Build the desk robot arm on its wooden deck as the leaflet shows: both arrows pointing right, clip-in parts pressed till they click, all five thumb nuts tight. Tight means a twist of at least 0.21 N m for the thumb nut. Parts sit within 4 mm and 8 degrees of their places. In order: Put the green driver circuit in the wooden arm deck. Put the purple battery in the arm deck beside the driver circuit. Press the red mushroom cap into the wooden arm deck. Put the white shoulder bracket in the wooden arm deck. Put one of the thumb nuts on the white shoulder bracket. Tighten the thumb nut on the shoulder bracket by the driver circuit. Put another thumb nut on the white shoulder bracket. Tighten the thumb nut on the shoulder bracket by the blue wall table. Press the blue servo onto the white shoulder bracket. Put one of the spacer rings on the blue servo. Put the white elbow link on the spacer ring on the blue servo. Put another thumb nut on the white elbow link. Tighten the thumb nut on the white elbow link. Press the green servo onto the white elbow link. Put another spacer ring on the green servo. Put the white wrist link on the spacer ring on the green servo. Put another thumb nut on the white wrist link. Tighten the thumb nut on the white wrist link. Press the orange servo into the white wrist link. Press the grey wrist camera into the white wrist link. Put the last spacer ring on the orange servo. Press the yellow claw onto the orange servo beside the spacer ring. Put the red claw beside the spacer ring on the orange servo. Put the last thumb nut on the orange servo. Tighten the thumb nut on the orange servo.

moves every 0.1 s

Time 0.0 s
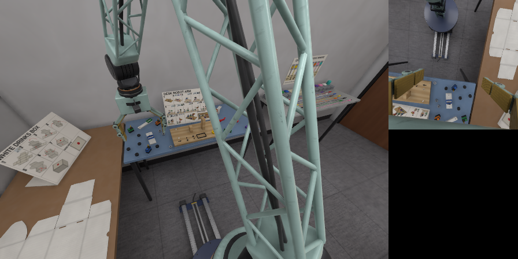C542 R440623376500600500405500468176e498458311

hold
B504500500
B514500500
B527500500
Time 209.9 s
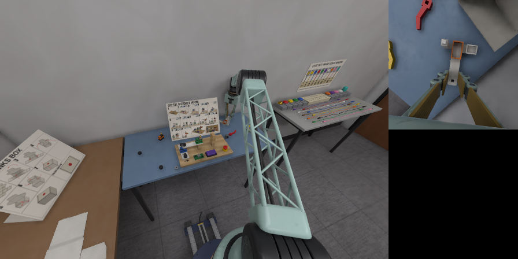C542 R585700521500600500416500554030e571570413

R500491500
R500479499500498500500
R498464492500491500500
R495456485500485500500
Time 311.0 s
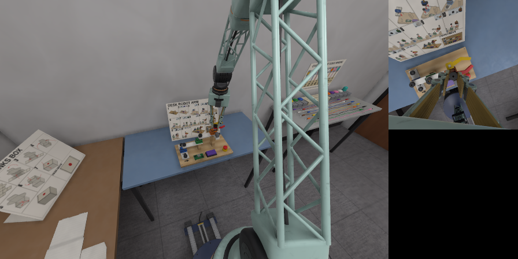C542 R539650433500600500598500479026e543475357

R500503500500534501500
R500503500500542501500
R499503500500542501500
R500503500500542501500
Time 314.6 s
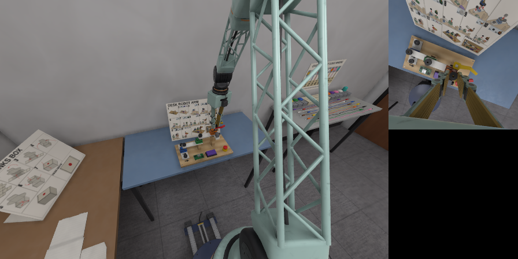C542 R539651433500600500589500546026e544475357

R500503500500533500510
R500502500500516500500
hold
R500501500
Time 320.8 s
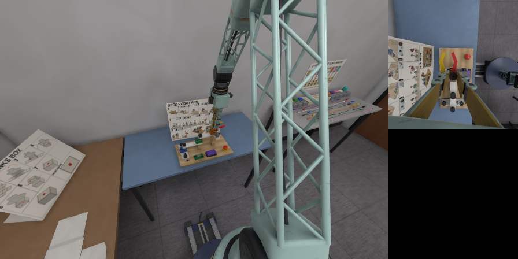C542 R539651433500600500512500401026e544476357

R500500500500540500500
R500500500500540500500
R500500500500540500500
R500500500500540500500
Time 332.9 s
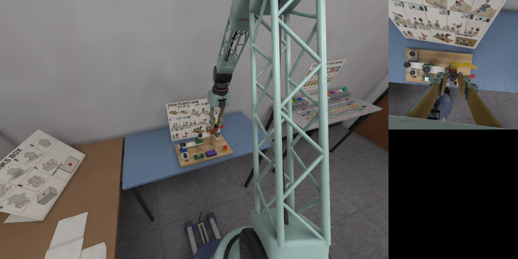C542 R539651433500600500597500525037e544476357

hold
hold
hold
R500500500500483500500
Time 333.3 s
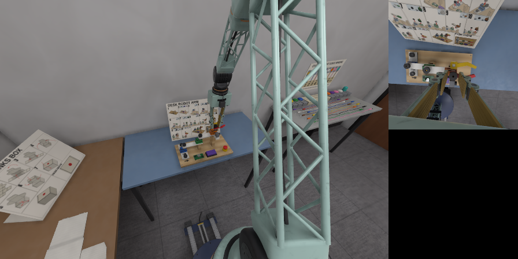C542 R539651433500600500597500525036e544476357

R500500500500466500500
R500500500500459500500
R500500500500458500500
R500500500500458500500
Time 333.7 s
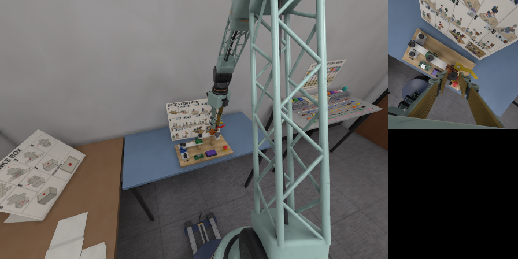C542 R539651433500600500569500572036e544476357

R500500500500459500500
R500500500500459500500
R500500500500459500500
R500500500500459500500
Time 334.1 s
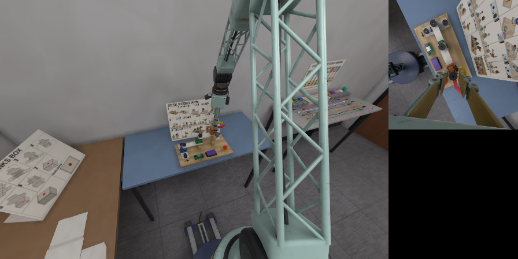C542 R539651433500600500514500599036e544476357

R500500500500459500500
R500500500500459500500
R500500500500458500500
R500500500500459500500
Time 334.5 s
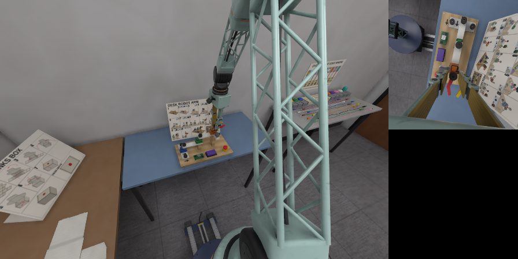C542 R539651433500600500454500589036e544476357

R500500500500459500500
R500500500500459500500
R500500500500459500500
R500500500500464500463
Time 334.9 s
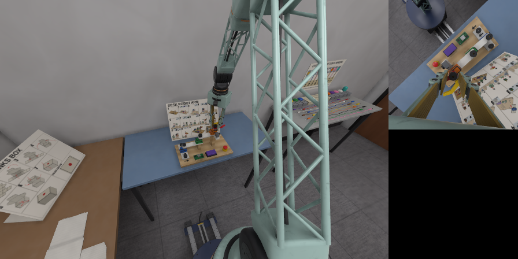C542 R539651433499600500411499546036e544476357

R500500500500479500500
hold
hold
hold
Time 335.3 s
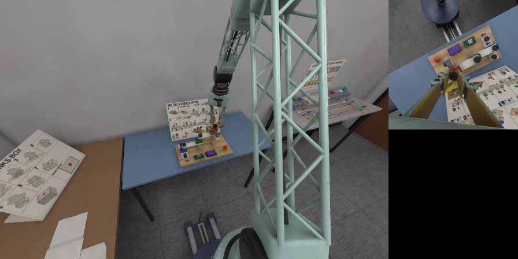C542 R539651433499600500404499528027e544476357

hold
hold
hold
R500500500500517500500
R500500500500534500500
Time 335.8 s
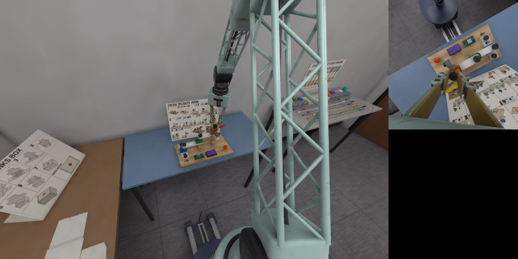C542 R539651433499600500407499537026e544476357

R500500500500541500500
R500500500500541500500
R500500500499541500500
R500500500499541500500
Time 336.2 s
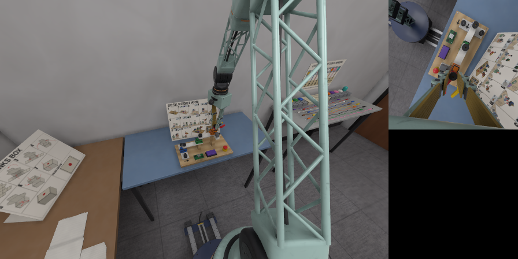C542 R539651433500600500446500584026e544476357

R500500500500541500500
R500500500500541500500
R500500500499540500500
R500500500499536500500
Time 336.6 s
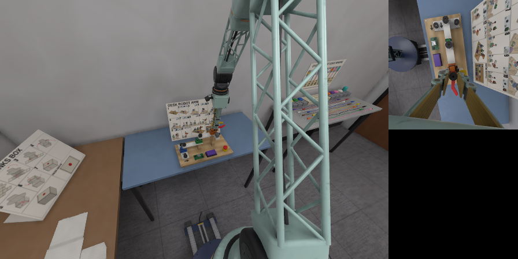C542 R539651433500600500504500600026e544476357

R500500500500531500500
R500500500499528500500
R500500500499528500500
R500500500499528500500
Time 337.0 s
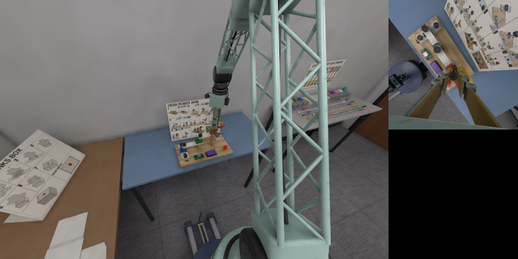C542 R539651433500600500546500589026e543476357

R500499500500527501500
R500499500500519501500
hold
R500500500500502500500
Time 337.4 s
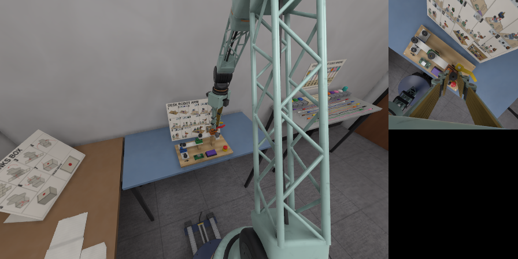C542 R539651433500600500567500574026e544476357

hold
R500500500500502500500
R500500500500510500500
R500500500500520500500
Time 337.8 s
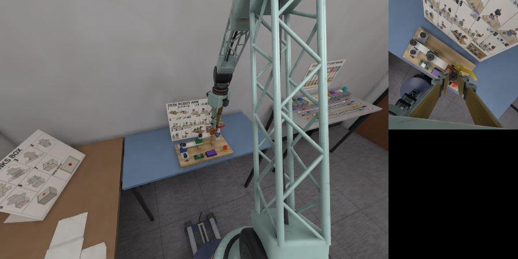C542 R539651433500600500574500568026e544476357

R500500500500518500500
R500500500500509500500
hold
hold
R500500500500502500510
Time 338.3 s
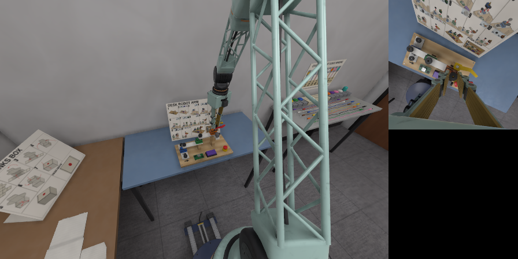C542 R539651433500600500581500559026e544476357

R500500500500501500509
hold
hold
hold
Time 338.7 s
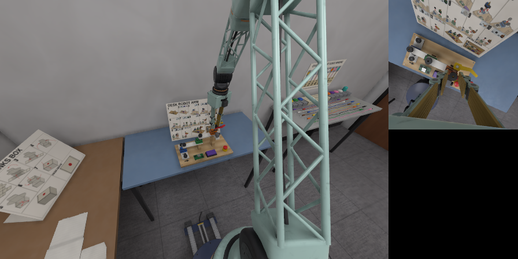C542 R539651433500600500581500558035e544476357

hold
hold
R500492500
R500483499500500500540
R501468496500500500540
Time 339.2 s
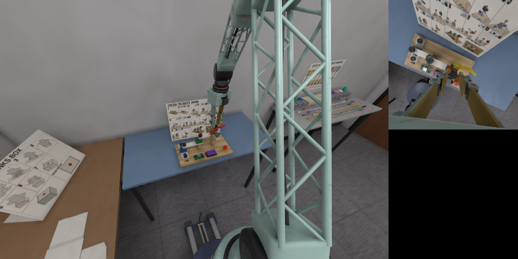C542 R539646433500600501581500558037e544474355

R503458492499500500540
R505453484499500500540
R507457480499500500533
R506468482
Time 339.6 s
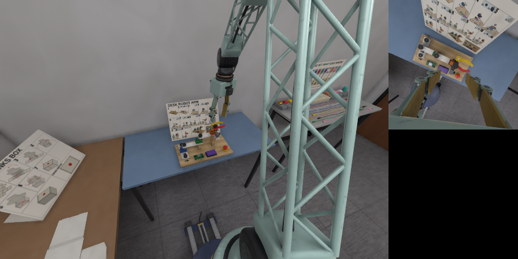C542 R542628426500600501581500558089e545464341

R505480488
R502491494
R501497497
hold
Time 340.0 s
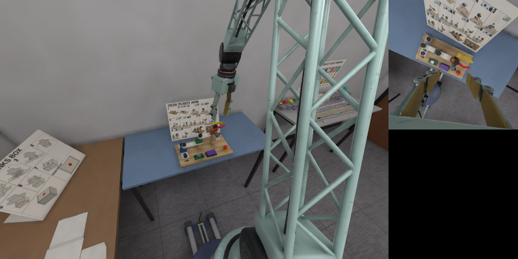C542 R542624424500600500581500558089e546461335

R500500500
hold
hold
hold
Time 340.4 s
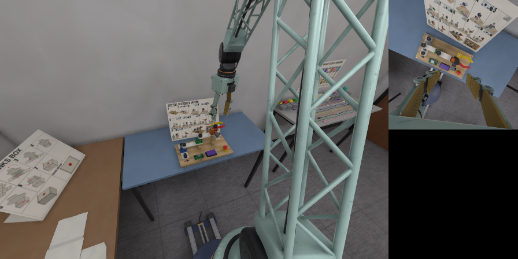C542 R542624424500600500581500558089e546461335

hold
hold
hold
hold
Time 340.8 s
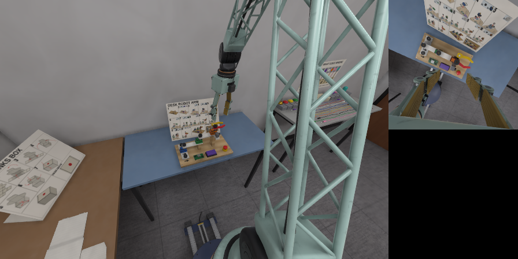C542 R542624424500600500581500558089e546461336

hold
hold
hold
hold
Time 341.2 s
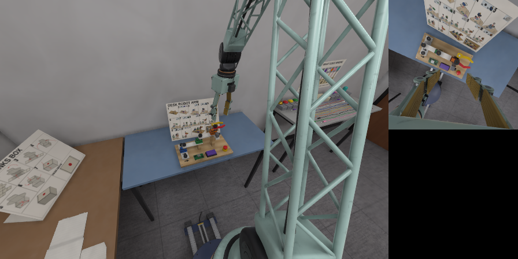C542 R542624424500600500581500558089e546461336

done
